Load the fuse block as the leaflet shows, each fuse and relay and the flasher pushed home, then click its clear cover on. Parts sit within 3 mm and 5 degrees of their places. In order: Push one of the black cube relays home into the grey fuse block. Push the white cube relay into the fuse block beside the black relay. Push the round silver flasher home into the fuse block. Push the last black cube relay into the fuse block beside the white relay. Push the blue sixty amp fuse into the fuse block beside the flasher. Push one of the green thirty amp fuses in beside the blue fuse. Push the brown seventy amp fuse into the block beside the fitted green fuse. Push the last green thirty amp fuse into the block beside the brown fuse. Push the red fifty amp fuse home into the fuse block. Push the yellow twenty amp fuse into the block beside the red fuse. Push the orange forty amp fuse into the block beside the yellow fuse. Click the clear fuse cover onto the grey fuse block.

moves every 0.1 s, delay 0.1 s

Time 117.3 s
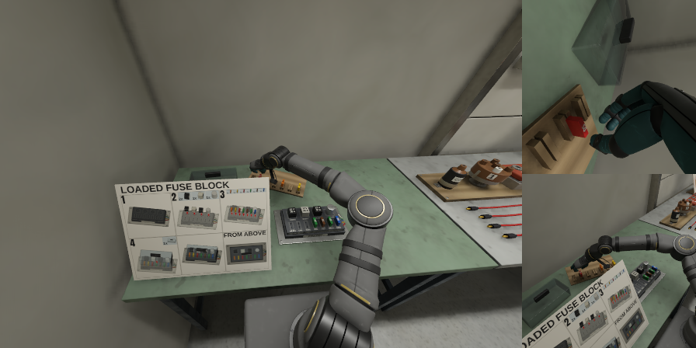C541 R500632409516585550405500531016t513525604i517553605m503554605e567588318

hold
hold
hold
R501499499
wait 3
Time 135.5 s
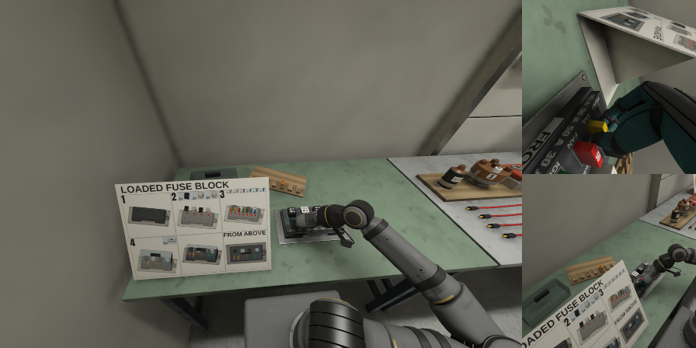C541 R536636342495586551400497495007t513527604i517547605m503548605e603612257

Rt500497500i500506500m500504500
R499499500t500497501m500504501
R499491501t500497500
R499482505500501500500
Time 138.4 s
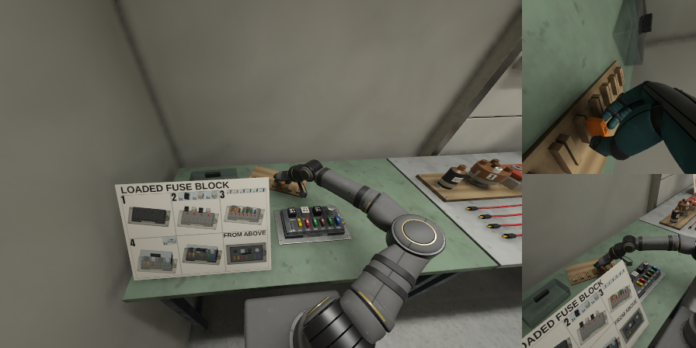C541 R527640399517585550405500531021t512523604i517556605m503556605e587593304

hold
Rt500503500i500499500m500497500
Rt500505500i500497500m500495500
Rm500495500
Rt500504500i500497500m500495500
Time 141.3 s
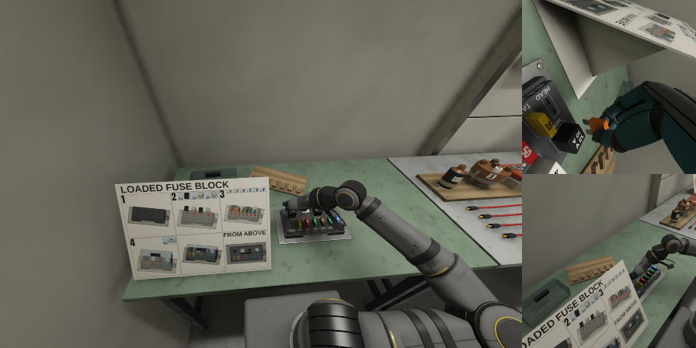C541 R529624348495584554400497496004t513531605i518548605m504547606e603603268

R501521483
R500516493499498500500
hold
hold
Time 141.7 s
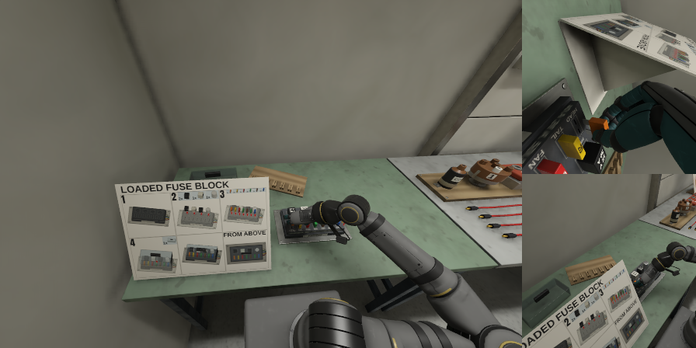C541 R530631341491584553401496491004t513531605i518548605m504547606e603611261

Rt499510496
hold
R500500500500499499500
R499502501501494494500
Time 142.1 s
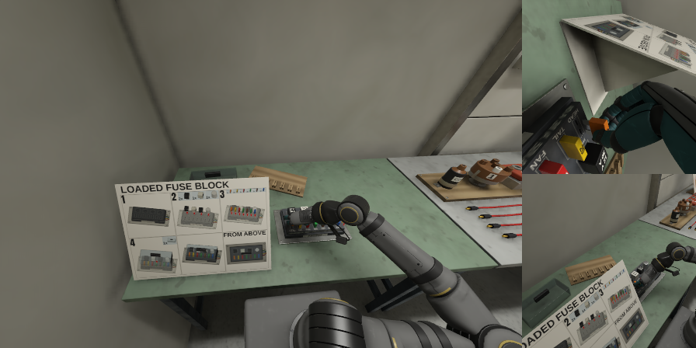C541 R530631341491585553401496490004t513531604i518548605m504547606e604611261

R499504501502490490500
R499505501502491491500
R499505501
R500505500
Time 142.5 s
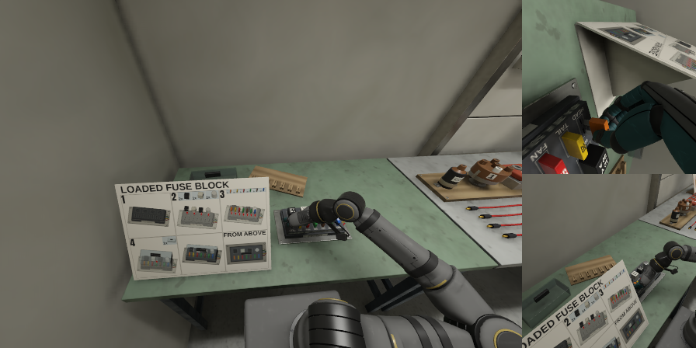C541 R529632341494584554402506481004t513531604i518548605m504547606e604609264

R500505500
hold
R500502501
hold
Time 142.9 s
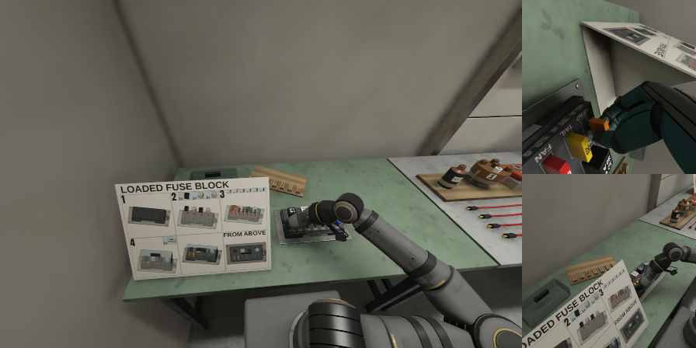C541 R529634341494584554402506481004t513531604i518548605m504546605e604609264

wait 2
R500501501499500499500t501518493i499489495m500492496
R500503501t503529485i499481490m500488493
R500505501499500499500t504533482i499479489m501486492
R500507501t504533481
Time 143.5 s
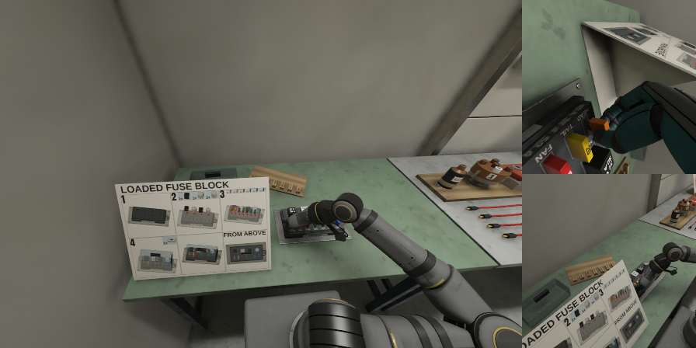C541 R529634341495585553402506481003t513531604i517547604m502546605e604609264

R500508502m504488493
R500509502
R500510502
R500510502
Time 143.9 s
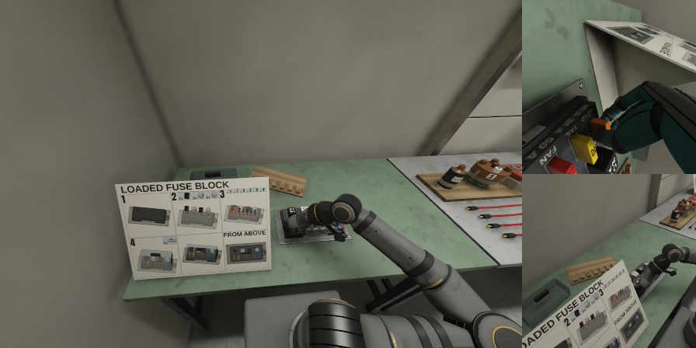C541 R529636342495585553402507481002t512531604i517547604m501545604e604609265

R500510502
R500506501
R500501501
R500496501t506534480m504489494
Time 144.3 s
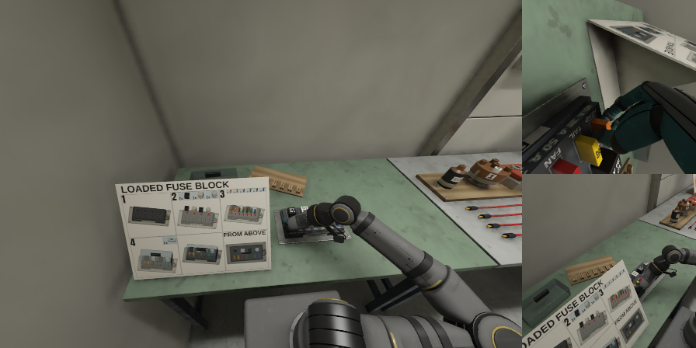C541 R529637342495584553402507481002t512531604i517547604m501545604e604609264

R500495501
hold
Rt503533481m497487493
hold
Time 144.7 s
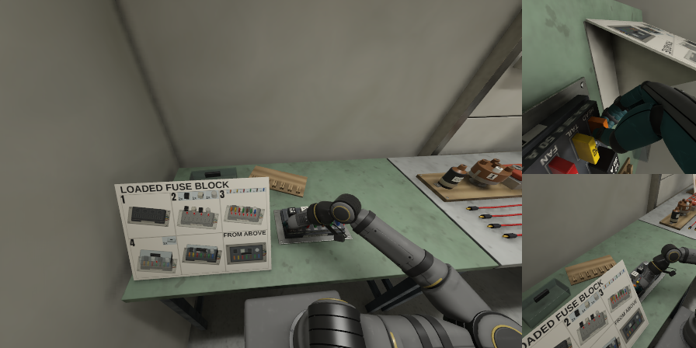C541 R529636342495585553402507481003t515532604i518547605m508546605e604609264

hold
R500499499t501518492i499489495m497492496
Rt501500500i500499500m501500500
R500500499t500499500i500501500m501501500
Rt500499500i500501500m501502500
R500500500t500499500i500502500m501502500
Rt500498500i500503500m501503500
Rt500496500i500504500m501504500
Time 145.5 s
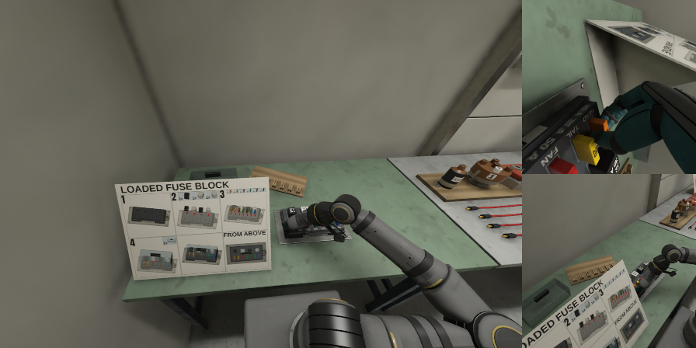C541 R529636342495585553402507481008t515529604i518550605m508549605e604609264

Ri500502500m500503500
R500498501
R499491503499501501500
R497483506497503502500t500498500i499499500
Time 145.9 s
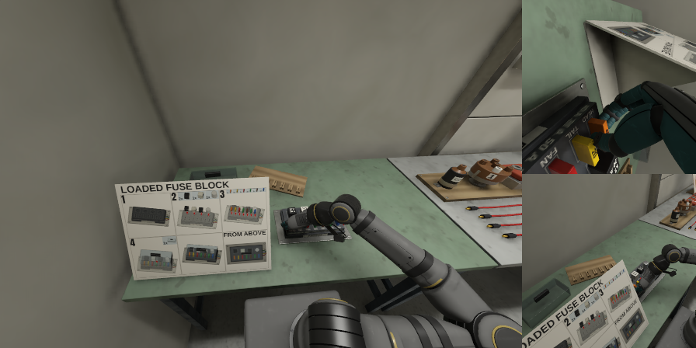C541 R529636342495585553402507481014t514526604i519552605m508552605e604609264

R492481512493506506500t500499500i499500500m499501500
R487484519489510510500t499500500m498501500
R484488524486512512500i500501500m497501500
R482491526485513512500i500501500m498501500
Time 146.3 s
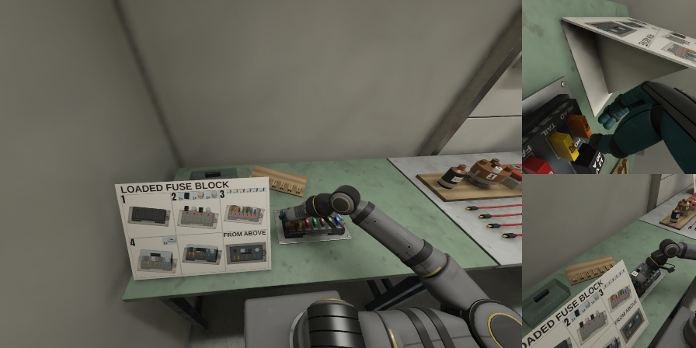C541 R527630345493588547401499487015t514524604i518552605m507553605e603605270

R482492525485513513500t499500500m498501500
R481493525486514513500
R481493525486514512500m499500500e492495527
R480494526486514512500m499500500e491495527
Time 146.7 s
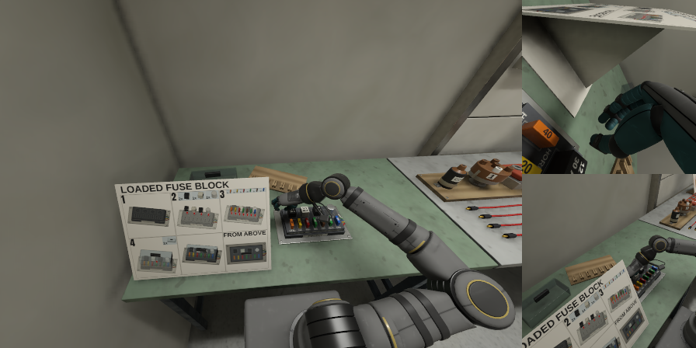C541 R520627353485594531402483505016t513525604i518553605m504554605e601601280

R479494526486513512500
R478495526486513513500
R478495525485513512500
R477495525485514512500
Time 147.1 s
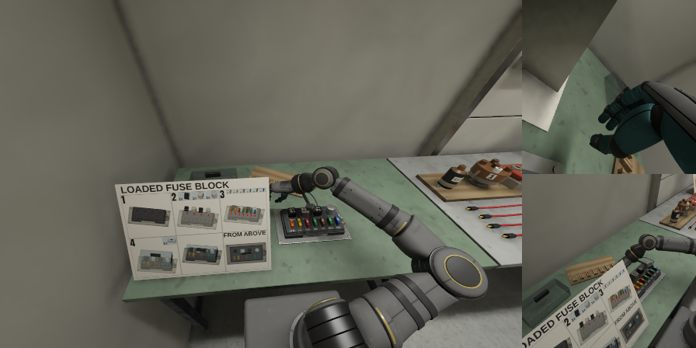C541 R512625362475595517408472525016t513525604i518553605m503554605e597599290

R477496526485514512500
R476496526486514512500
R475497526486514512500
R474496525486513512500
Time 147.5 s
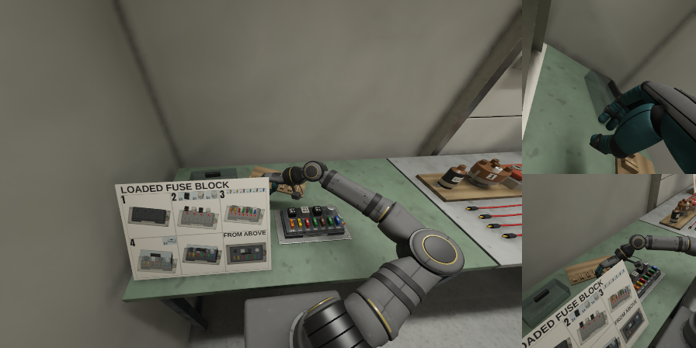C541 R503624371463593504418466546016t513525604i518553605m503554605e592597299

R474497525485513512500
R473497526485514512500
R472498526485514511500
R471498525485514511500
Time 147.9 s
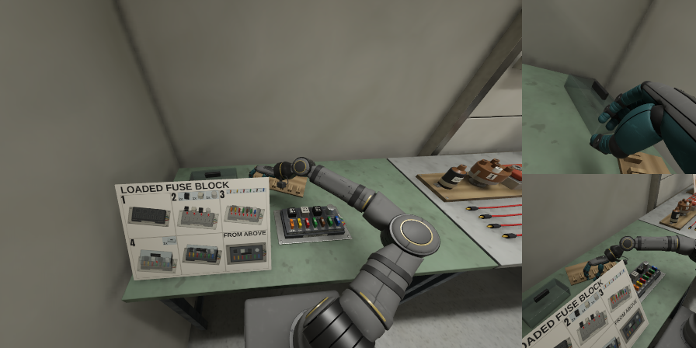C541 R493623380450586494433465565016t513525604i518553605m503554605e585595307

R471498525485513511500
R470498525485514511500
R469499525485514511500
R468500525485514511500
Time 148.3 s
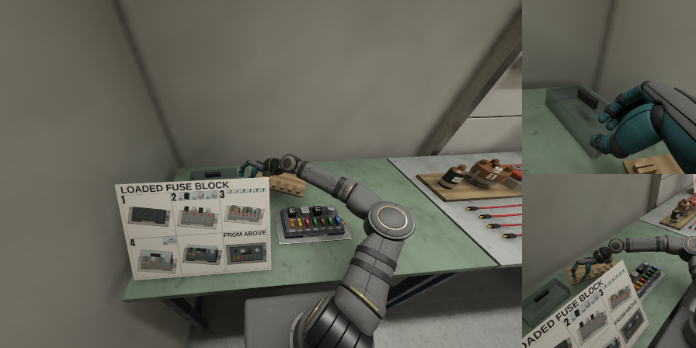C541 R482622389437577487449472582016t513525604i518553605m503554605e577593314

R468501525485514511500
R467502525485514511500
R466503525484514511500
R466504525485513511500
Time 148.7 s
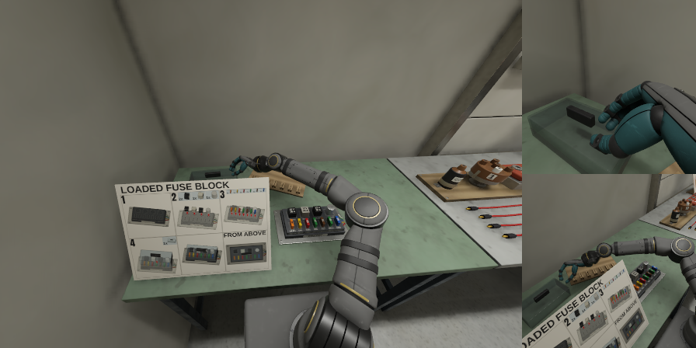C541 R470622398425564485467483593016t513525604i518553605m503554605e566592321

R469507522486512510500
R474510518489510508500
R484508511493507505500
hold
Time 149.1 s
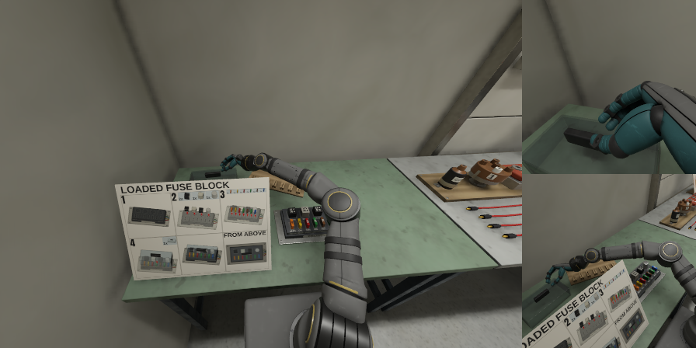C541 R459623406416552486483498598016t513525604i518553605m503554605e553594326

R499501501
hold
hold
hold
hold
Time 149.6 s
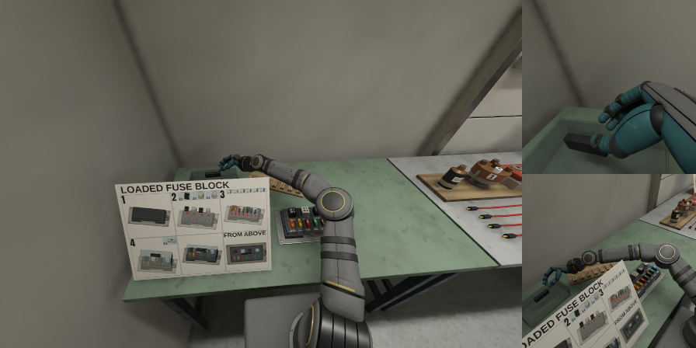C541 R457625407414550488486500599016t513525604i518553605m503554605e551594327

R501499499
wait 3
R493503498t500497500i500504500m500503500
R485507497500501500500t500495500i500505500m500505500
R479512496
